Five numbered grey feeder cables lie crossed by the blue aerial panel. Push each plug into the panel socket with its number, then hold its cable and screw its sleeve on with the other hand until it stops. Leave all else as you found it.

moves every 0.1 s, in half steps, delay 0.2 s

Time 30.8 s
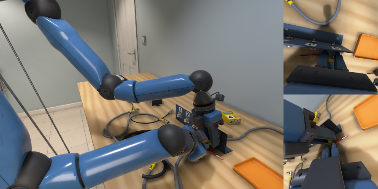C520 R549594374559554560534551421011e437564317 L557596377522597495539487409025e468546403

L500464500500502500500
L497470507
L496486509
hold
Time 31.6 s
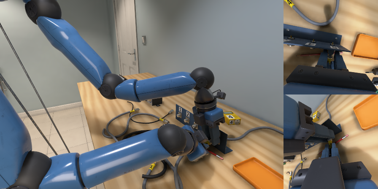C520 R549594374559554560533551421011e437564317 L557593377521598496538488409024e469545403

L500506500500498500476
hold
hold
hold
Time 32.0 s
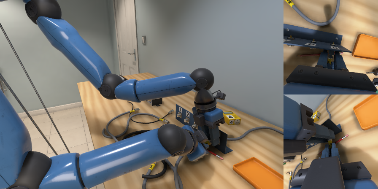C520 R549594374559554560533551421011e437564317 L557594377521598496539488409024e469545403

L498500501
hold
L498500501505500501500
L499502503521500508500
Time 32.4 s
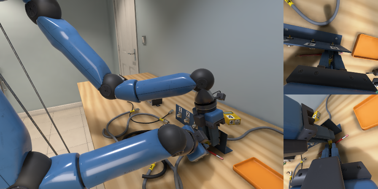C520 R549594374559554560534551421011e437564317 L558594377522598496539487409018e469545403

L498502504538500517500
L499500505545500520500
L499498505542500519510
L498496504526500512506
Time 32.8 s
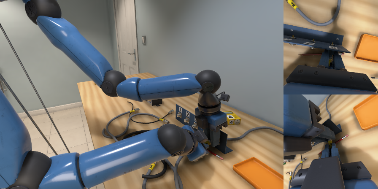C520 R549594374559554560533551421011e437564317 L558594377516598511539504408018e473539398

L499496503
hold
hold
hold
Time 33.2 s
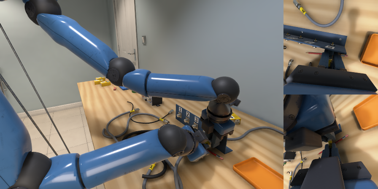C520 R549594374559554560534551421011e437564317 L557594377506595531538526411018e480529391

hold
hold
hold
hold
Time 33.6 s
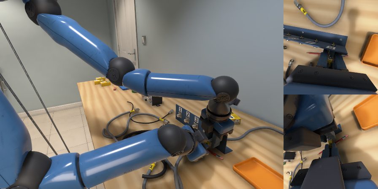C520 R549594374559554560533551421011e437564317 L557594378506595531538526411024e480529391

hold
L499498498
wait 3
R501498502500500500514 L500500500500500500503
hold
L500498500
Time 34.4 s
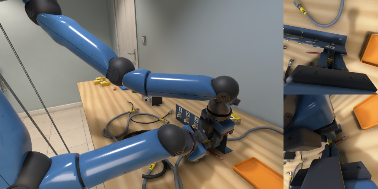C520 R549594374559554560533551421011e437564317 L557594377507595531538526411024e480529391

R500500500
hold
hold
hold
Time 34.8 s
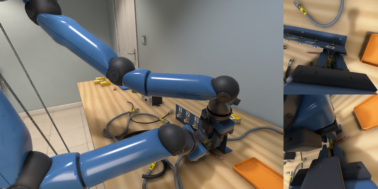C520 R549594374559554560533551421025e437564317 L557594377507595531538526411027e481529391

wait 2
R497500499
R495494496 L498492501493500497500
R489484490 L496478498481500492500
R485476486 L491470501474500488509
R480458482 L480472521468496486500
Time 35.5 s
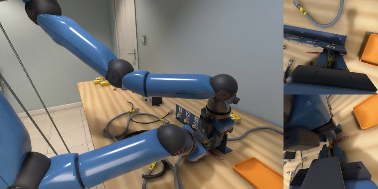C520 R548593373559554560533551421025e437565317 L557593377508596527538522410027e479530392

R473440479497498499503 L469476549465494488500
R452446478484484496500 L461484570469492491500
R430460477468468494500 L456492582474490495500
R414478477459458494500 L457496587476490496500
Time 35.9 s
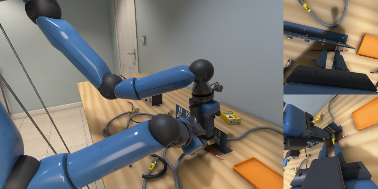C520 R542583369558555560536549420025e433565316 L552587384517598503542496409033e469545402

R407494474456454494500 L457496587476488496500
R405512473456450494500 L457496587477488493500
R406524475457450495500 L458496589479490489500
R412532478463454497500 L459496588481490488500
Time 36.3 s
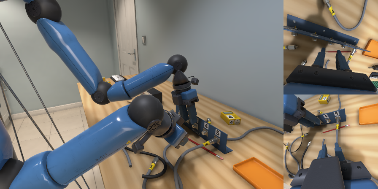C520 R523579363543571557562522425028e427566314 L543585403522597486549477416036e456555416

R421538478468458498500 L459494588480488486500
R440536482474466499500 L459494588482488485500
R458526488481476500500 L460494589485488483500
R478514495491486501500 L462494588486488480500
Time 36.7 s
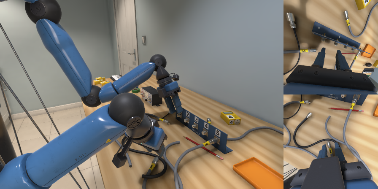C520 R505586358527584547584503446028e418566312 L533584423534590474552459425036e443561424

R492504498 L462494588488488479500
L461492591489488478500
L461492591491488477500
L462492588491488477500
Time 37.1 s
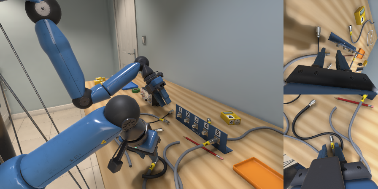C520 R501589357523586545589500454028e415566311 L525583443549581468551443435036e430564428

L465492582493488476500
L472496566494490483500
L481496546496492489500
L492496526499496494500
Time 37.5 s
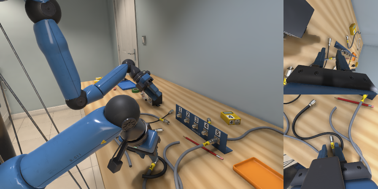C520 R501589357523586545589500454028e415566311 L517581462566569469545431444036e423565429

L498500508
hold
hold
R502516496500500500496
R503530493
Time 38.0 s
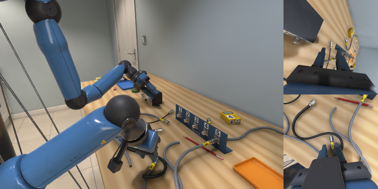C520 R501589357523587545589500454028e415566311 L515580467569565469544428446036e422565429

R500536493
R500536496
R501532497499500498500
R500526500
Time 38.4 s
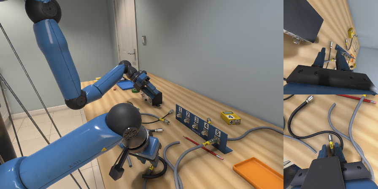C520 R501594356523587545589500454024e414566311 L515580467569566469544428446036e422565429

R498516501
hold
hold
R500500500500500500477
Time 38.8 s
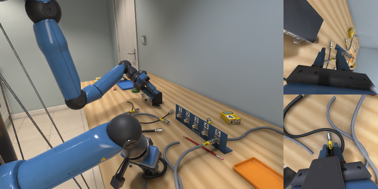C520 R501600356523587544589500454024e412566310 L515580467569566469544428446036e422565429

hold
hold
hold
hold
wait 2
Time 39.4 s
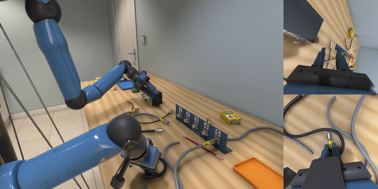C520 R501600356523587544589500454011e412566310 L515580467569566469544428446036e422565429

hold
R496482498498506501500
R491464496497516499500
R478452495495530496500
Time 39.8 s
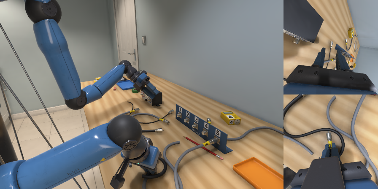C520 R501600356523587544589500454010e412566310 L515580467569566469544428446036e422565429

R468446494494542494500
R464446494492552495500
R464448498492556495500
R476442519495548496500
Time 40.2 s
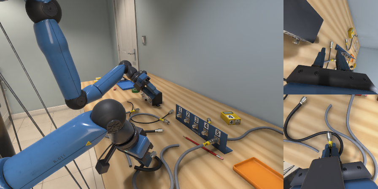C520 R497591355534587535577496436010e406565307 L515580467569566469544428446036e422565429

R492432540500538496500
R508428556505520497500
R519430566508504498500
R525432569508494498500
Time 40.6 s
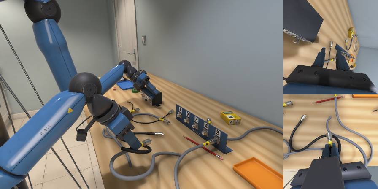C520 R491577358547587517548491413010e410565304 L515580467569566469544428446036e422565429

R528434570511490498500
R530436569511486498500
R532438569511482498500
R534440568512480497500
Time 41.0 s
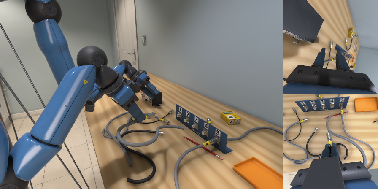C520 R497562373548585523549496413010e426566318 L515580467569566469544428446036e422565429

R532444565512480497500
R525454553509484499500
R516468535507488500500
R508484516
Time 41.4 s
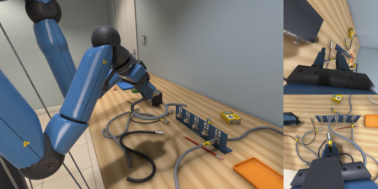C520 R504549388545581537561502421010e440562331 L515580467569566469544428446036e422565429

R502494503
hold
hold
hold
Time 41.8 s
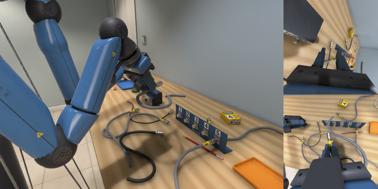C520 R506545393543580542565505424010e445560335 L515580467569566469544428446036e422565429

hold
hold
hold
R493504516
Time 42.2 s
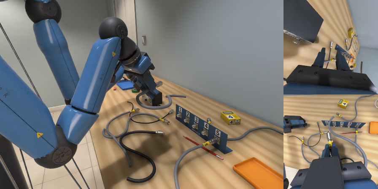C520 R506545393543580542565505424010e444560335 L515580467569566469544428446036e422565429

R489510537499496498500
R489512560497486499500
R493512577496476500500
R502516585493466500500
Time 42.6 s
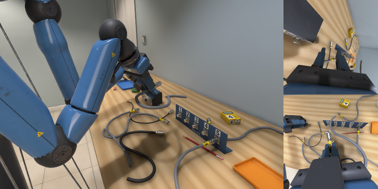C520 R505546397543580542566504425010e444560336 L515580467569566469544428446036e422565429

R512524586492464498500
R518546569490476499500
R522568548489494502500 L500498496
R522580529491510505500 L504498479499504498500
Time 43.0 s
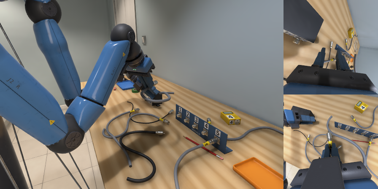C520 R506550415533583546581500442010e448556344 L515580467569566469544428446036e422565429

R521586515495522508500 L512500458499512498500
R521588504503536510500 L521500434500518500500
R525588494510546513500 L527500416500522500500
R527580491517550513500 L527500409500524500500
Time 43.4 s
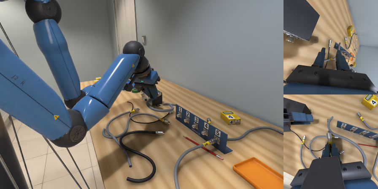C520 R511567423531587539579499438010e448555346 L516580462568565466541428444036e421565429

R526570489521550511500 L525498410500524500500
R525558492518540506500 L520498429500520500500
R528546497512528504500 L513498452499514498500
R528530504508516502500 L505498478
